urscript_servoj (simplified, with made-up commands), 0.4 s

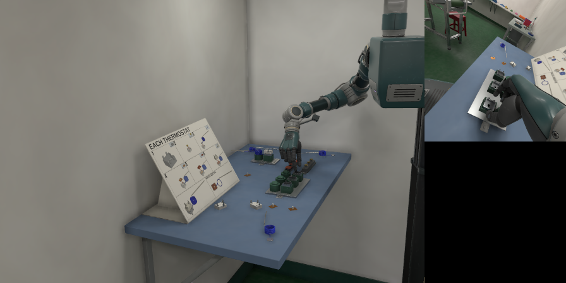R joints 10 58 -36 110 87 -60 -44, 355 -162 71, -20 7 -98, 31 95 0, 22, tips 15 21 124, 15 73 126, 6 43 74, -10 40 66, -21 39 60. Torso joints 784. Base. Camera 365 1502 642, 19 -94 -27, -98 -19 -5
servoj([0.1785, 1.0113, -0.6267, 1.9130, 1.5101, -1.0463, -0.7640])
rq_move(196)
set_thumb([0.015, 0.021, 0.124])
set_index([0.015, 0.073, 0.126])
set_middle([0.006, 0.043, 0.074])
set_ring([-0.010, 0.040, 0.066])
set_little([-0.021, 0.039, 0.060])
set_torso([0.784])
set_base([0.000, 0.000, 0.0000])

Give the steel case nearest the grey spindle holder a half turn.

servoj([0.1768, 0.9719, -0.6485, 1.8594, 1.4940, -1.0374, -0.8066])
set_index([0.015, 0.072, 0.125])
set_middle([0.006, 0.043, 0.075])
set_base([0.000, 0.000, -0.0001])
